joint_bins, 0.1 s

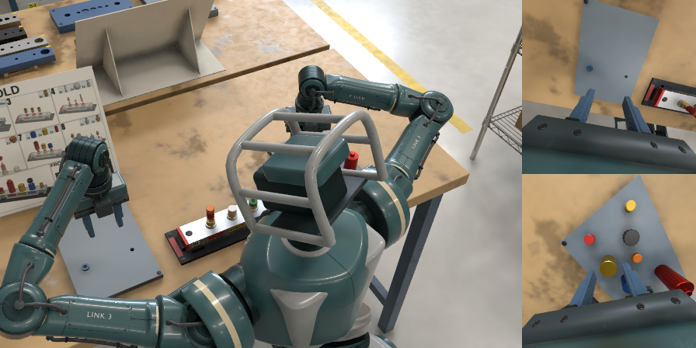R joints 116 74 -96 123 -74 102 -96, 347 -312 74, 0 0 -100, -56 -83 1, 48. L joints 123 57 -94 112 116 -104 47, 378 242 145, 1 0 -100, -20 -98 0, 50. Torso joints 255. Base. Camera -429 535 1138, 52 -47 -72, -64 -76 3

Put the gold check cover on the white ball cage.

128 128 128 128 128 128 128 111 128 128 128 128 128 128 128 117 128 128 128 128
